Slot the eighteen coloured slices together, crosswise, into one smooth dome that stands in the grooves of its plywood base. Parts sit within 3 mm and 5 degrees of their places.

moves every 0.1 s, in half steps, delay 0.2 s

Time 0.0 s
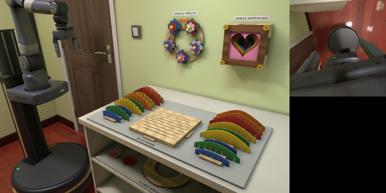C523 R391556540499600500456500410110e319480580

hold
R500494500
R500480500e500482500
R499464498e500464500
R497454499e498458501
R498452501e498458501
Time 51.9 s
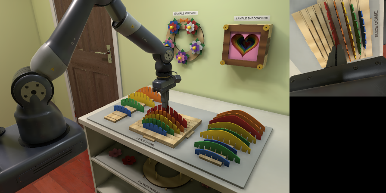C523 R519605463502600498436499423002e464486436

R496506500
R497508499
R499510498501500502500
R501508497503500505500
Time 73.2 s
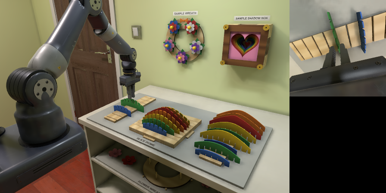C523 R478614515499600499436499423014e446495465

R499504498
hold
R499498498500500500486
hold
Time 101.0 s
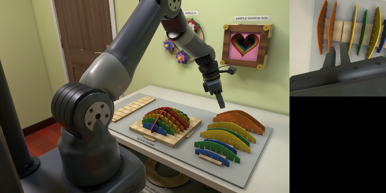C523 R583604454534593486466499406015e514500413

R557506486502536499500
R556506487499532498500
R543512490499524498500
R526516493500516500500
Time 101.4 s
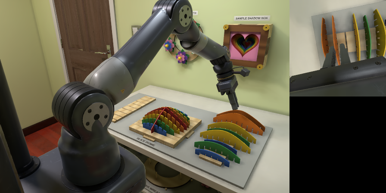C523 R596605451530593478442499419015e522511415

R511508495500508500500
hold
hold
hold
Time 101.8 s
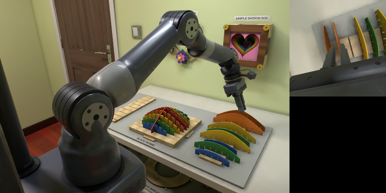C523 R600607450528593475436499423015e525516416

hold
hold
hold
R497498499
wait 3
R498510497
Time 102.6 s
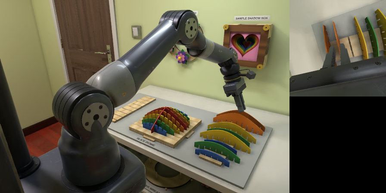C523 R600607451528593475436499423015e525516416

R498522497502502499500
R501526497
R501522497
R499512498
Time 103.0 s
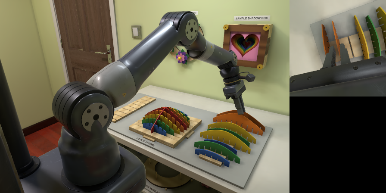C523 R600611450528593475435500424015e525517416

hold
hold
R499498498500500500486
hold
hold
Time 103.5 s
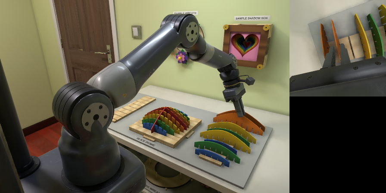C523 R600613450528593475435500424015e526519416

hold
R500488500
R500468500
R490444499500494500500
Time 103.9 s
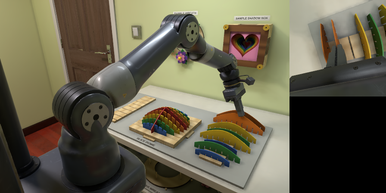C523 R600613450528593475435499424003e526519417

R472428500500484500500
R456436505500474500500
R448460506500468500500
R443480506500464500500
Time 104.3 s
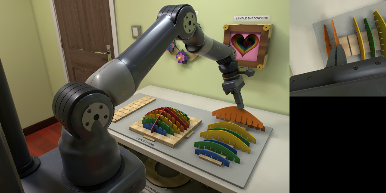C523 R596600451531593478442500419002e520506414

R441486507501464502500
R440488508501462502500
R440488508500462500500
R440488506500464500500
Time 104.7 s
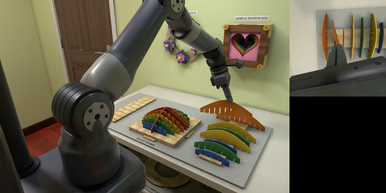C523 R585596453535593486463500407002e513497411

R440488506500464500500
R439488507500464500500
R439488507498464501500
R439488507498464501500
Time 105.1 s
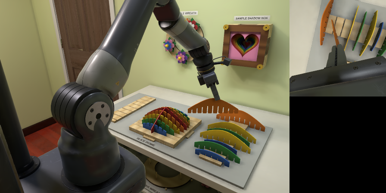C523 R572594455537593496491500400002e504488408

R440488508501464502500
R439486507501462502500
R439488507500462500500
R437488508500464500500
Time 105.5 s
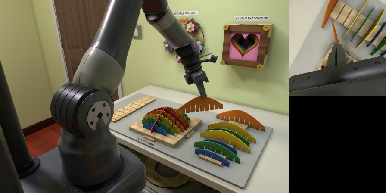C523 R557591457536593508522500403002e495480403

R439488507500464500500
R439488507501464502500
R439488507501462502500
R439488507500462500500
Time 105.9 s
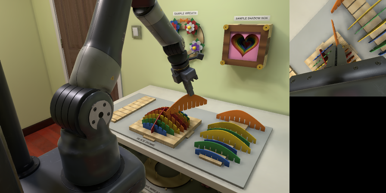C523 R543589460533593518549499413002e488475399

R439488507500464500500
R447494504500470500500
R464504503500478500500
R479508501498488501500
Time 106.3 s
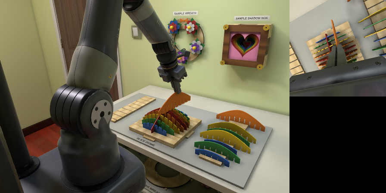C523 R530586462527593526571500430002e482472395

hold
R499500498501498502500
hold
hold
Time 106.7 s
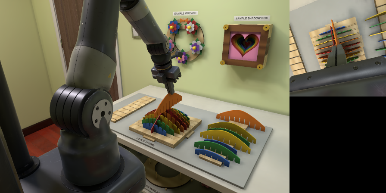C523 R526588462524593527576499435002e482472396

hold
R502506499499502498500
R502516499498500497500
R500520500
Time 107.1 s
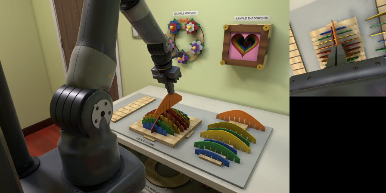C523 R526588462523593528577500436002e482472395

R499522498
R499530498
R501536497
R501538497
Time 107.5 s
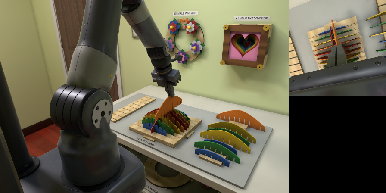C523 R526593462525593527577498436002e484474400

R499538498
R500536500
R500532500
R501524497
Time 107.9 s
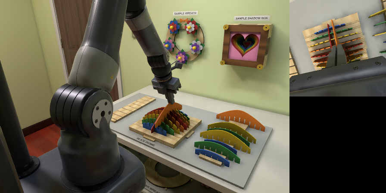C523 R526602462525593527577498436002e487478405

R500520496
R499510498
hold
hold
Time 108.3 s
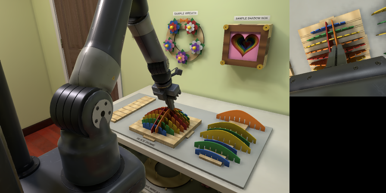C523 R526607462525593527577498436002e489480408

hold
R501498497500500500510
R501498497500500500506
hold
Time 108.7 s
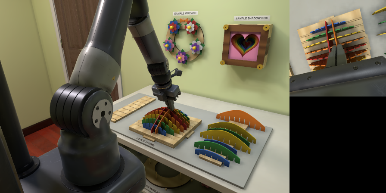C523 R526607462525593527577498436002e489480408

hold
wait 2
R499478498
R503458498500504500500
R524454497502514499500
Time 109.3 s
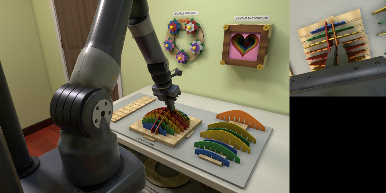C523 R526607462525593527577498436007e488479407

R546462498502524499508
R559480497500532500500
R565498496500536500500
R568506496500536500500
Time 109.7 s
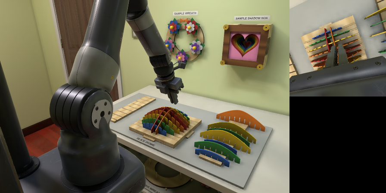C523 R531598462528593525570498429008e487477403

R567506495500536500500
R567506495500538500500
R565506496500536500500
R565506496502536499500
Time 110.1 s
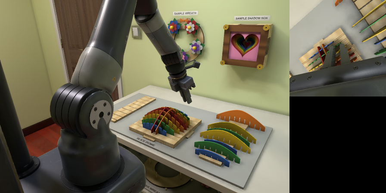C523 R546599461533593516548498412015e493481406

R565506496501536497500
R564504494499536498500
R564504494500536500500
R562506495502536499500
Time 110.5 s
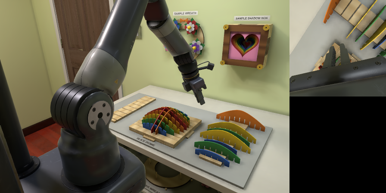C523 R560601460537593507521499402015e500487410

R565506496502538499500
R563504497500538500500
R562504495500536500500
R562506495500536500500
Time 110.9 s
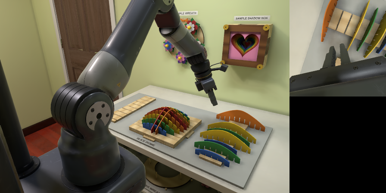C523 R577602459537593495489499401015e510497414

R562506495500536500500
R561506496501536497500
R562504495501536497500
R560504494500534500500
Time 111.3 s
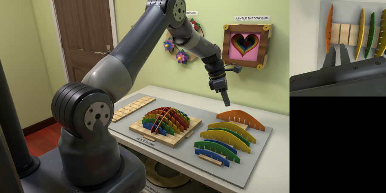C523 R591604459534593484462498408015e519509417

R556506496500532500500
R545512496502526499500
R527514498502516499500
R512508497
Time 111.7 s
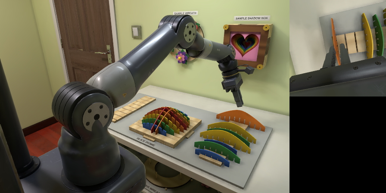C523 R602605458529593477441498419015e525522419

R503502498499502498500
R499498498
hold
R499500498
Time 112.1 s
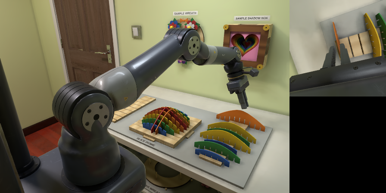C523 R606607458528593474435499424015e528529420

R499510498502498499500
R499522498
R499524498
R499522498
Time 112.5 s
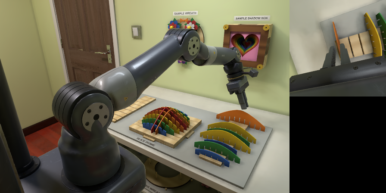C523 R606609458528593475436499423015e528529420

R499512498
hold
hold
R499498498500500500486
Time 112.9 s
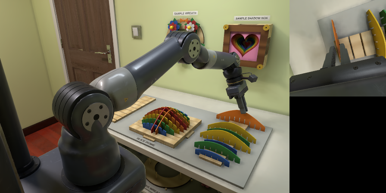C523 R606613458529593475436499423015e528531420

hold
hold
hold
R499486498
R499466498
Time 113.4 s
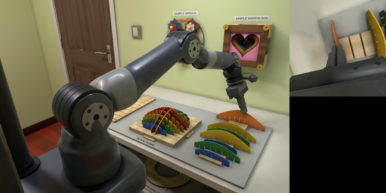C523 R606613458529593475436499423003e528531420

R488440500502496499500
R473416502502486499500
R455418504500476500500
R438442505498468501500
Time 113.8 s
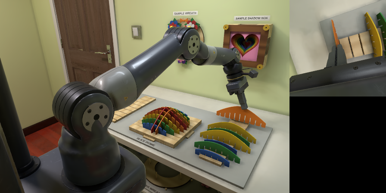C523 R604604458530593477438500422002e525520418

R428468508499464503500
R425480508501462502500
R427486507500462500500
R427486507500464500500
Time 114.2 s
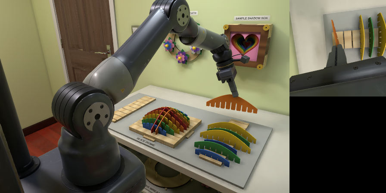C523 R591593460534593484460500409002e514501415

R425488508501462502500
R426488505501462502500
R424488506500462500500
R425488508498464501500
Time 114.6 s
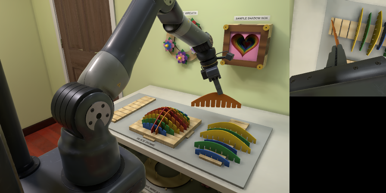C523 R577591462537593494484500401002e507492412

R425486508498462501500
R427486507500462500500
R427488507501462502500
R425488508501464502500
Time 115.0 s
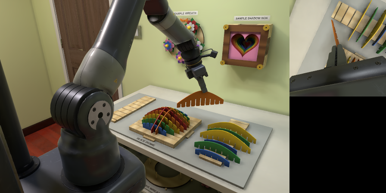C523 R558588464537593505517499401002e495482406

R424488506500464500500
R424488506500462500500
R425488508501462502500
R424486506501462502500
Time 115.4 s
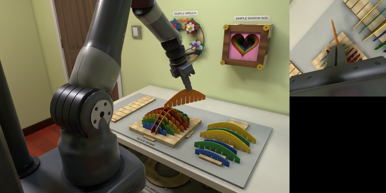C523 R542586466534593516544499410002e486476402

R424490506500462500500
R426496505500464500500
R439510504499470503500
R462526502499480503500
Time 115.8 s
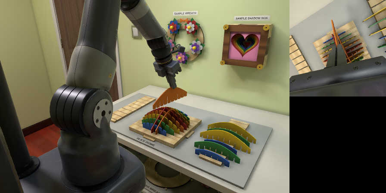C523 R525583468528593525568499427002e479472397

R482526501500490500500
R493512500
R499502498
hold
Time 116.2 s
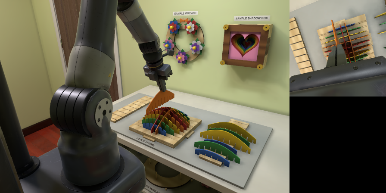C523 R517588469524593528577500436002e479473399

hold
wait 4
R503506498
R503514498499500498500
R502520499
